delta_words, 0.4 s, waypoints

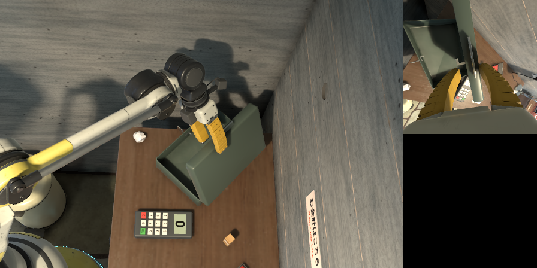R 120 1130 477, 34 89 -31, 65 -46 -60, 48. Camera 1361, 7 91 41, 100 -8 0

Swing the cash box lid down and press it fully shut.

R left 57 down 54 away 52 tipnear 2 tipright 2 close 1
